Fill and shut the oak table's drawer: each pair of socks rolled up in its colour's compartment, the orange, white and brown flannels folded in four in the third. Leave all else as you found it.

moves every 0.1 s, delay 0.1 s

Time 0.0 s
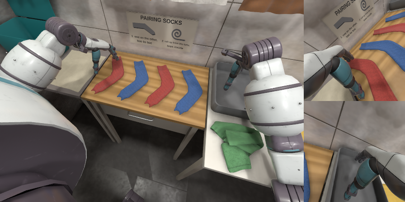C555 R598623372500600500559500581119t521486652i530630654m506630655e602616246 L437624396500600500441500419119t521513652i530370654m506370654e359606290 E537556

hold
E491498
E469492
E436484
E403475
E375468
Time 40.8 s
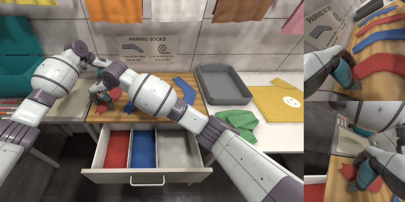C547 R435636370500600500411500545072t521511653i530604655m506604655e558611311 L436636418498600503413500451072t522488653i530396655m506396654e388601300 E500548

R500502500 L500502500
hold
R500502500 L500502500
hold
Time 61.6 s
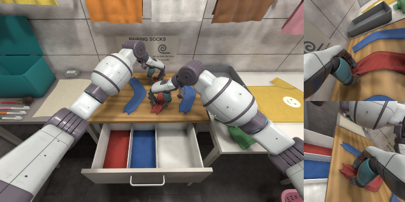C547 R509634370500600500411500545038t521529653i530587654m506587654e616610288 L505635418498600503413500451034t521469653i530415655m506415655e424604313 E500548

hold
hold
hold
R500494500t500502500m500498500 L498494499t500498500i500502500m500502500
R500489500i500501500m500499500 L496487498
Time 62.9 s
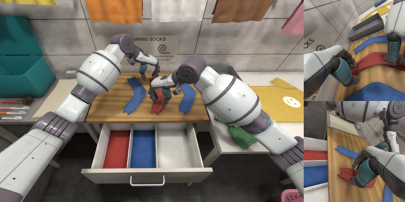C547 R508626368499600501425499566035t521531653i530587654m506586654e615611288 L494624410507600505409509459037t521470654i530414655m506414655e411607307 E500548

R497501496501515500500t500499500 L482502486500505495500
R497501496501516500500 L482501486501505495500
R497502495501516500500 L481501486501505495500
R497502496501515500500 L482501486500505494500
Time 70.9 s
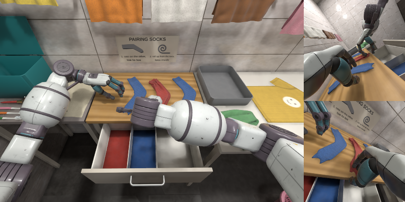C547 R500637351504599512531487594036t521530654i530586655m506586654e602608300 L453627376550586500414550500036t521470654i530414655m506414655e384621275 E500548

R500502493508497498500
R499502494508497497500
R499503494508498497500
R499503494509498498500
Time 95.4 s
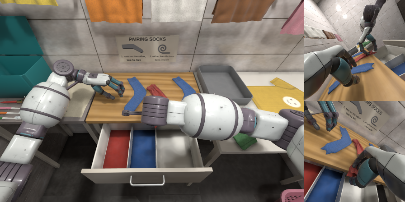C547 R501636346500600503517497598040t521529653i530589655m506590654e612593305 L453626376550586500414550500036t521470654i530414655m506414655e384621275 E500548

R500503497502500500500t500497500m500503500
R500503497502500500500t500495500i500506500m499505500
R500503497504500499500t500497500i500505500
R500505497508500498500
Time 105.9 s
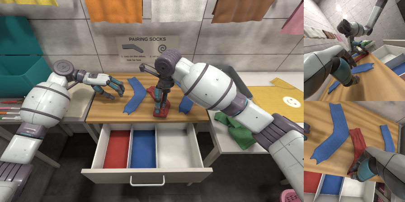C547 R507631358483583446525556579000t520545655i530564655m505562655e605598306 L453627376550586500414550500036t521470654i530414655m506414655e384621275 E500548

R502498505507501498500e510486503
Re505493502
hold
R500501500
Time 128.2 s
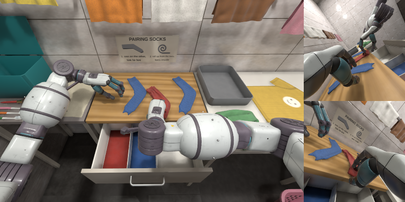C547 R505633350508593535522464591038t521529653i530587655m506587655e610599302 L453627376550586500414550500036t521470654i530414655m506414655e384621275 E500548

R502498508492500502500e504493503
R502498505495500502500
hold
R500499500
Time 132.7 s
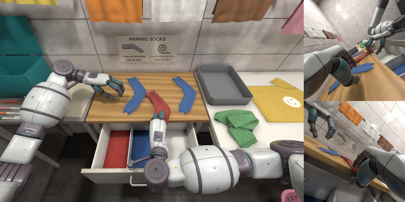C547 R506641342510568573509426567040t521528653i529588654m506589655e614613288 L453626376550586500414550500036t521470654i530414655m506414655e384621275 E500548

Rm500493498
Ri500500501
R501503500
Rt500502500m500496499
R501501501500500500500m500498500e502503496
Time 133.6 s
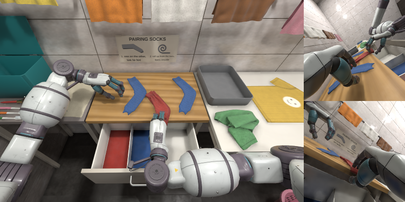C547 R506640342510566575509425565035t521531653i529586655m506588655e614616284 L453626376550586500414550500036t521470654i530414655m506414655e384621275 E500548

R501497501502500500500t500502500i500497500m500496500e502506491
R501497501t500503500i500495500m500495500e501503494
R501498501502500500500t500502500m500496500
R501498501t500503500i500495500m500495500
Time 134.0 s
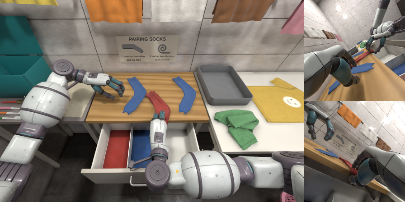C547 R507639343510564576509423564027t522535653i529581655m506583654e615617282 L453626376550586500414550500036t521470654i530414655m506414655e384621275 E500548

R500499501502500500500t500503500i500495500m500495500
R500498501t500503500m500495500
R500499500501500499500t500503500m500495500
R501499500i500497499m500499499
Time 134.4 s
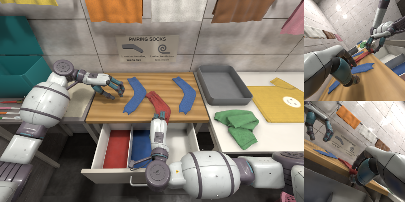C547 R507638343510563577508422562019t522538653i529577655m506578655e615617282 L453626376550586500414550500036t521470654i530414655m506414655e384621275 E500548

R500500500501500500500t500507498i500494498m500497499
Rt501512496i500490497m500496498
Rt501512497
hold
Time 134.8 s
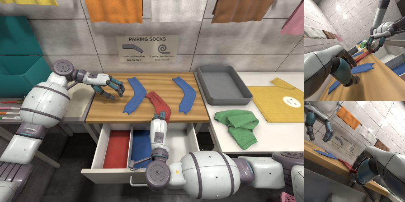C547 R507638343510562578508421561007t522546651i529571653m506575653e615617282 L453626376550586500414550500036t521470654i530414655m506414655e384621275 E500548

hold
Ri500494499m500497500
Rt500504499i500495499
R501500501t500501500i500496499m500498500
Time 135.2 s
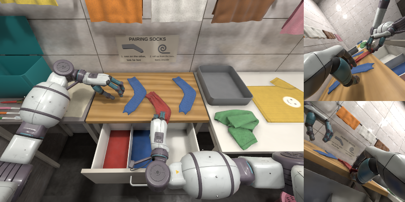C547 R507638343510562578508421561005t522547651i530571654m506574654e615617282 L453626376550586500414550500036t521470654i530414655m506414655e384621275 E500548

R501499501t500501500i500497499
R500498502t501500500m500499500
R500498502i500498500
R500498502t500499500
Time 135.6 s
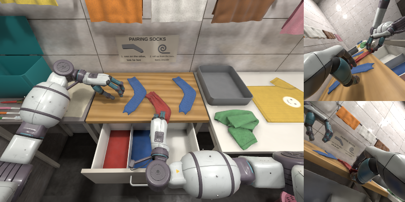C547 R507637344510562578508421561006t522546652i530571654m506573654e615617282 L453626376550586500414550500036t521470654i530414655m506414655e384621275 E500548

Ri500499500
hold
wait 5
R500499501497500500500
R501497501493500501500
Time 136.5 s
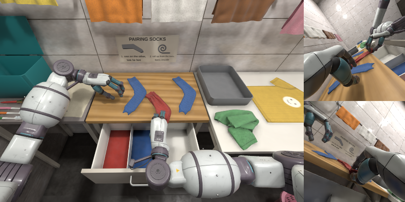C547 R507637344510562578508422562007t522544652i530570654m506573654e615617282 L453626376550586500414550500036t521470654i530414655m506414655e384621275 E500548

R501495502489499502500e504493504
R501494503487499502500e504491506
R500493504486499501500e504491507
R500494502485499501500e503492506
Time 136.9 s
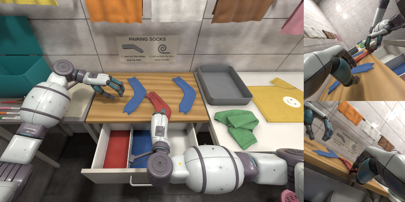C547 R507636345508574567509433573007t522544652i530570654m506573654e617614284 L453626376550586500414550500036t521470654i530414655m506414655e384621275 E500548

R501494502485499502500e503492506
R501493503486499502500e503492507
R501494504486499502500e502492507
R501494504485499502500e502492508
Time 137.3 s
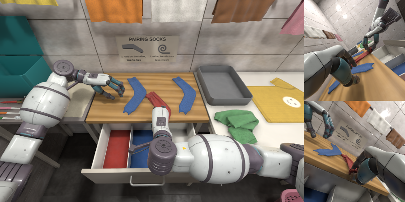C547 R508634345506586550509450586007t522544652i530570654m506573654e617610287 L453627376550586500414550500036t521470654i530414655m506414655e384621275 E500548

R501494504485498502500e501491508
R501494504485498501500e501491508
R501494505486498501500e500490508
R501495506486498501500
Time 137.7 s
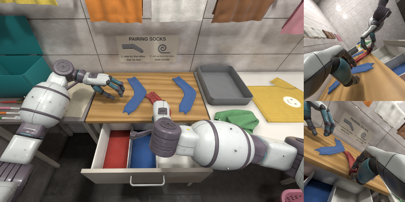C547 R508631346503596528508472596007t522544652i530570654m506573654e618607290 L453626376550586500414550500036t521470654i530414655m506414655e384621275 E500548

R501495506485498501500
R501494506485498501500
R501495506485498501500
R501496506486498501500
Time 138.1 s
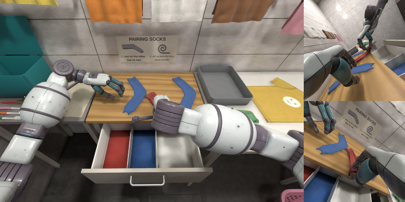C547 R508630347501600507505493600007t522544652i530570654m506573654e617604293 L453627376550586500414550500036t521470654i530414655m506414655e384621275 E500548

R501495507486498501500e498490510
R501495507486497501500
R501496507485497501500
R500498506485498500500
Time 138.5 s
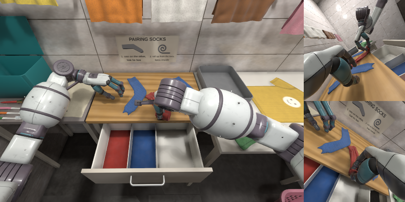C547 R508628349500599489502511599007t522544652i530570654m506573654e616600297 L453627376550586500414550500036t521470654i530414655m506414655e384621275 E500548

R500498507485498500500
R500499507486498500500
R500499507486497500500e491493512
R500499507486497500500e493486515
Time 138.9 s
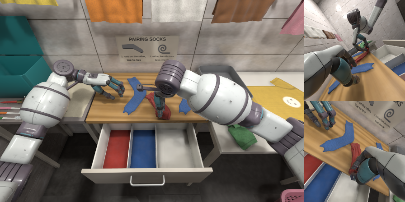C547 R508627351500595468499532595007t522544652i530570654m506573654e612598302 L453627376550586500414550500036t521470654i530414655m506414655e384621275 E500548

R500500508486497499500e496479517
R500500508486497499500e496476517
R500500507485498500500e496476517
R500500507486498500500e495477516
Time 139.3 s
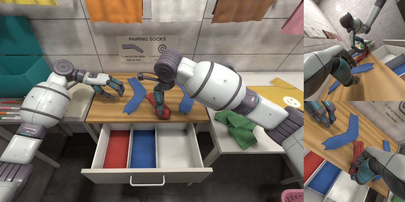C547 R509627353504584446495554584007t522544652i530570654m506573654e610589309 L453626376550586500414550500036t521470654i530414655m506414655e384621275 E500548

R499500507488497500500e494479515
R499500508491497500500e492485511
R499501508494497500500
R499502508498496500500
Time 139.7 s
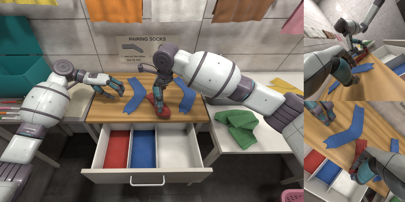C547 R508627356506576435492565575007t522544652i530570654m506573654e607583314 L453627376550586500414550500036t521470654i530414655m506414655e384621275 E500548

R499503508502496500500
R498502509504496500500
R498501507503496501500
R499502505502497501500
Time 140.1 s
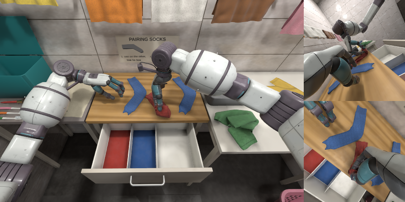C547 R508628359510577437488563576007t522544652i530570654m506573654e605583315 L453627376550586500414550500036t521470654i530414655m506414655e384621275 E500548

hold
R500500501501500500500
hold
R500500500
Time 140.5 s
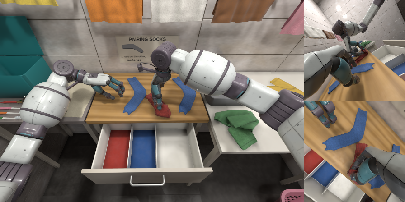C547 R508628360510578439486562577007t522544652i530570654m506573654e605583315 L453627376550586500414550500036t521470654i530414655m506414655e384621275 E500548

hold
hold
R500500501501500500500
R500501502503500500500
R500501504505499501500
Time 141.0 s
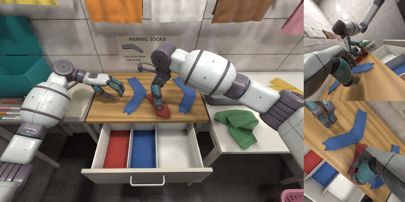C547 R508628361510580440486561578007t522544652i530570654m506573654e605583315 L453627376550586500414550500036t521470654i530414655m506414655e384621275 E500548

R499502505506499501500
R499502505506499502500
R500502504507499502500
R500502504509499502500
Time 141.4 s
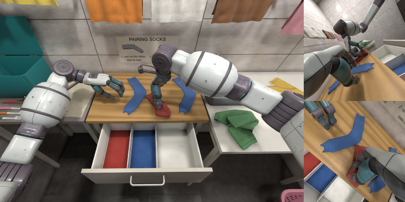C547 R507629363509585448483553583007t522544652i530570654m506573654e607583313 L453627376550586500414550500036t521470654i530414655m506414655e384621275 E500548

R500502503510500502500
R500502502511500502500
R500502501513499503500
R500502501514499503500
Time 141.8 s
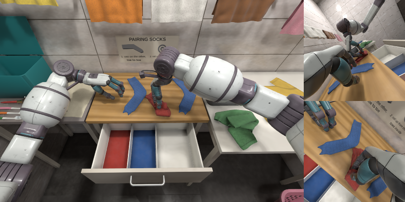C547 R507631365507593465481536591007t522544652i530570654m506573654e612584310 L453627376550586500414550500036t521470654i530414655m506414655e384621275 E500548

R500502501514499503500e515502490
R500502500514500503500
R501503499514500503500
R500503497514500503500
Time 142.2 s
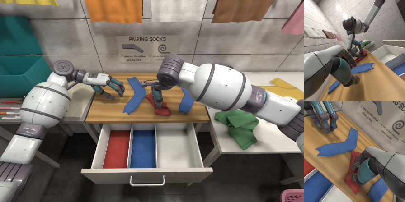C547 R507631366503598482479518596007t522544652i530570654m506573654e618586305 L453626376550586500414550500036t521470654i530414655m506414655e384621275 E500548

R500503497514500503500
R500503497514500503500
R501503497513500503500
R501503498511500503500
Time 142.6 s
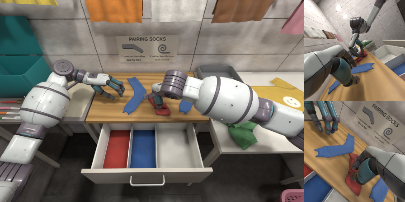C547 R507632365499600504479496598007t522544652i530570654m506573654e623589299 L453626376550586500414550500036t521470654i530414655m506414655e384621275 E500548

R500503498508500502500
R500502499
hold
hold
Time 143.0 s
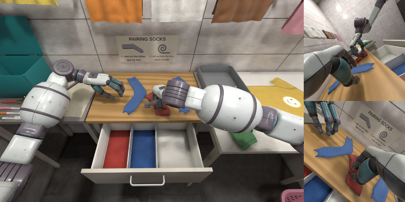C547 R507633365498600509479491597007t521544652i530570654m506573654e624591297 L453626376550586500414550500036t521470654i530414655m506414655e384621275 E500548

hold
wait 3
R500501501t500500501i500501500m500501500
Rt500498501i500502500m500502500
R500501500t500496501i500505501m500503501
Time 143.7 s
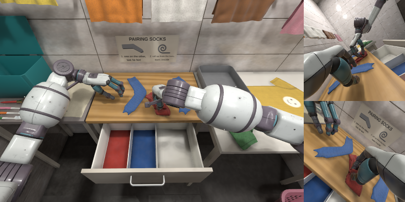C547 R507633366498600509479491597009t521544653i530572654m506574654e624591297 L453626376550586500414550500036t521470654i530414655m506414655e384621275 E500548

R500501500501500500500
Rt500496501
hold
Rt500496501i500501500
hold
R500501501501500500500t501495501i500503500m500503500e502497500
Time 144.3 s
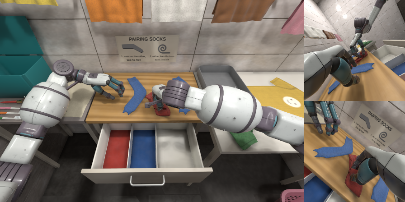C547 R507633366498600510479490597015t521540653i530576655m506576655e624591297 L453626376550586500414550500036t521470654i530414655m506414655e384621275 E500548

R500500502505500501500t501494500
R499500502508500502500
R499500501509500502500t500494500i500503500m500503500
R500499500510500502500
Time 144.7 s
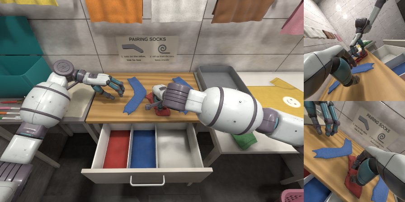C547 R507633367496598519479481596024t521535653i530579655m506579655e625592295 L453627376550586500414550500036t521470654i530414655m506414655e384621275 E500548

R500499500511500502500t501494500i500504500m500504500
R500499499512500503500t501496500
R500500498513500503500
R501500496514500503500t501500500i500499500m500499500e508511484
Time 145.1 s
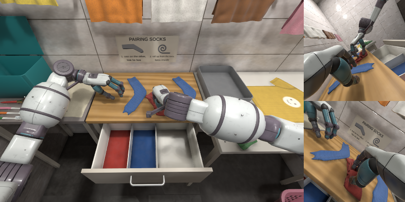C547 R507632367493595532480467592032t521530653i530582655m506583655e628596290 L453627376550586500414550500036t521470654i530414655m506414655e384621275 E500548

R501500495515500503500t500501500i500499500m500499500e507511483
R501500495515500503500t500503501
R501501496515500504500t500503499i500497499m500499499
R501502497512500503500t500501500i500499500m500499500
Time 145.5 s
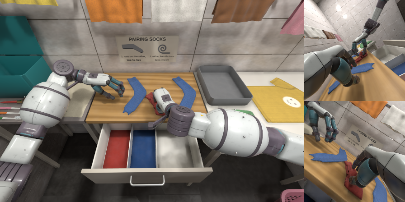C547 R507631366489586550482449584028t522533653i530582655m506582655e630601282 L453626376550586500414550500036t521470654i530414655m506414655e384621275 E500548

R500501498t500501500i500498500
Ri500501500
hold
hold
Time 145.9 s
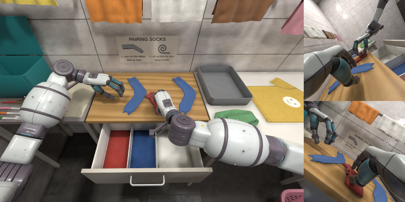C547 R507631365487581557483442579025t522535653i530581654m506581655e631603280 L453627376550586500414550500036t521470654i530414655m506414655e384621275 E500548

Rt499499501
hold
R500499501499500500500t499498501i500501500m500501500
R500497501496500499500
R500494501494500499500t500497500
R500493501493500498500
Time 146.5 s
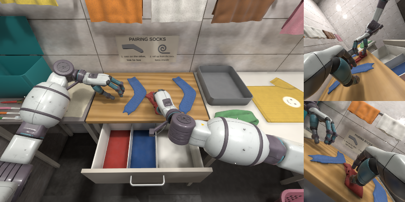C547 R507630365488584553482446582027t521534654i530582654m506582655e631601282 L453627376550586500414550500036t521470654i530414655m506414655e384621275 E500548

R500492501493500498500t500497499i500501500m500501500
R499493500493500499500t500499500
R500494499494500499500i500501500m500501500e500489510
R500494499494500499500
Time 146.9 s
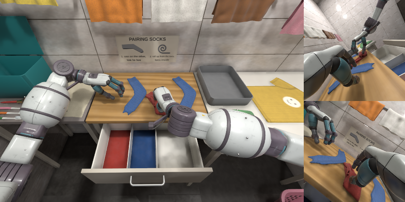C547 R507627365490589545481453587030t521532653i530583654m506583655e630598286 L453627376550586500414550500036t521470654i530414655m506414655e384621275 E500548

R501495499495500499500
hold
hold
hold
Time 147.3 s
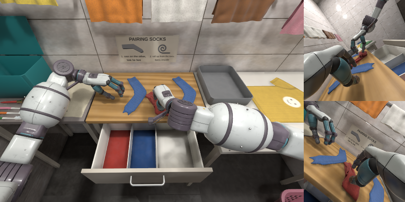C547 R507626365491591541481458589030t521532654i530583654m506583655e630596288 L453627376550586500414550500036t521470654i530414655m506414655e384621275 E500548

R501499497498503499500i500501500m500501500
R503499494496506499500
R503498492494508499500t500499500i500501500m500501500
R503496492494508499500
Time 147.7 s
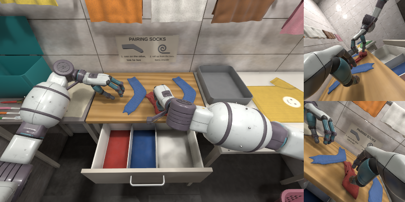C547 R508626363493592538485462591031t521532654i530584654m506584655e628597289 L453627376550586500414550500036t521470654i530414655m506414655e384621275 E500548

R503494492494508499500i500501500m500501500
R504495492494508499500
R503499493494508499500t501499500i500502500m500502500
R502502494494507499500i500501500m500501500
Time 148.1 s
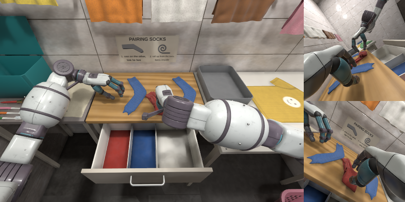C547 R510624359498595530496470595033t521531654i530585654m506585655e624598292 L453627376550586500414550500036t521470654i530414655m506414655e384621275 E500548

R501504494494506499500t500498500i500502500m500502500
R502505494493506500500t500499500i500501500m500501500e492502506
R501505494493507500500t500498500i500501500m500501500e492502506
R501504495494506500500t500499500e492503505
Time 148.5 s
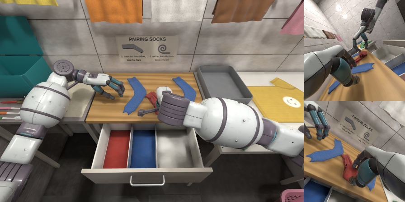C547 R511626356500598521505479598036t521530654i530586655m506587655e621599294 L453626376550586500414550500036t521470654i530414655m506414655e384621275 E500548

R501507496496504500500i500501500m500501500e495504502
R501511498497502500500e498504499
R500511500498500500500t500499500
R500511500
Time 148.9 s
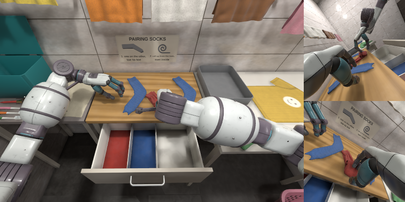C547 R511630355501599515510485598038t521529654i530587655m506587655e620601294 L453626376550586500414550500036t521470654i530414655m506414655e384621275 E500548

R500513499499500500500i500501500m500501500
R500512499498500500500
hold
R500502500
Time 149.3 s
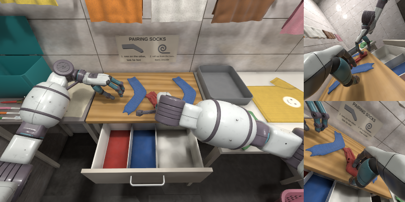C547 R511634354501599513510487599039t521529654i530588655m506588655e620602292 L453626376550586500414550500036t521470654i530414655m506414655e384621275 E500548

hold
hold
R500503496502500500500
R500505492504500500500t500499500
R500505490505500500500
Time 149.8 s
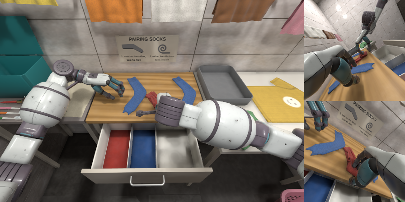C547 R511635353501599515510485598040t521528654i530589655m506589655e620603291 L453626376550586500414550500036t521470654i530414655m506414655e384621275 E500548

R500503491505500499500
R499504491507500499500m500500499
R499505491510500499500m500501499e503505493
R500505492512500499500e503505492
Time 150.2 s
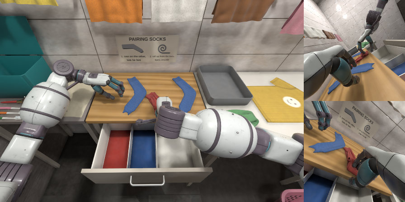C547 R511636350502597524509476596041t521528654i530589655m506589654e621606288 L453626376550586500414550500036t521470654i530414655m506414655e384621275 E500548

R501505492512500499500t500499500e501506491
R500506492511500498500m501500500e501507491
R500506492512500498500e501508491
R500506492513500499500e500509490
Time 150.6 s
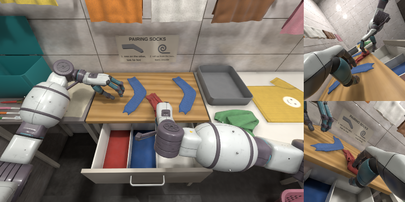C547 R511637348504591541509459591042t521527654i530589655m506590654e622608285 L453626376550586500414550500036t521470654i530414655m506414655e384621275 E500548

R500507491515500499500i499499500e500510489
R500506491516500498500m499499501e499510489
R500506492515500498500e498510490
R500506492513500499500i500499500e498508491
